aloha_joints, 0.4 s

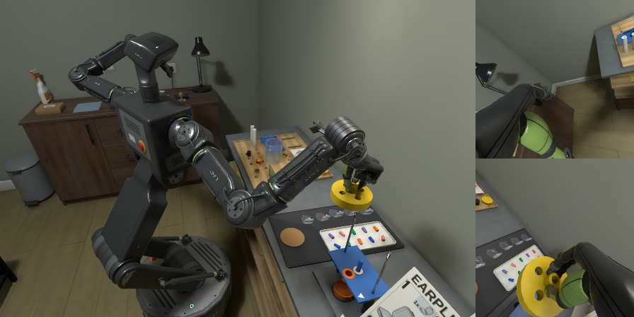R joints 133 110 -84 86 80 -100 -15, 245 -668 335, 0 1 -100, 98 -22 0, 14, tips 15 33 124, 24 60 126, 6 62 125, -10 43 56, -22 41 51. L joints 62 114 -34 111 108 -76 7, 312 482 386, 0 0 -100, -100 0 0, 96, tips 15 12 123, 21 -106 124, 4 -106 125, -13 -107 122, -28 -104 102. Torso joints 391. Base. Camera -376 -891 815, 56 62 -55, 73 -68 -3
[1.082, 1.997, -0.598, 1.943, 1.894, -1.325, 0.118, 1.00, 0.015, 0.012, 0.123, 0.021, -0.106, 0.124, 0.004, -0.106, 0.125, -0.013, -0.107, 0.122, -0.028, -0.104, 0.102, 2.327, 1.913, -1.462, 1.497, 1.396, -1.741, -0.266, 0.14, 0.015, 0.033, 0.124, 0.024, 0.060, 0.126, 0.006, 0.062, 0.125, -0.010, 0.043, 0.056, -0.022, 0.041, 0.051, 0.391, 0.000, 0.000, 0.000]

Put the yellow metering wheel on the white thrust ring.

[1.083, 1.997, -0.599, 1.944, 1.893, -1.324, 0.119, 1.00, 0.015, 0.012, 0.123, 0.021, -0.106, 0.124, 0.004, -0.106, 0.125, -0.013, -0.107, 0.122, -0.028, -0.104, 0.102, 2.298, 1.844, -1.318, 1.121, 1.284, -1.774, -0.586, 0.01, 0.019, 0.060, 0.113, 0.021, 0.046, 0.120, 0.006, 0.049, 0.119, -0.010, 0.043, 0.055, -0.021, 0.041, 0.051, 0.391, 0.000, 0.000, 0.000]
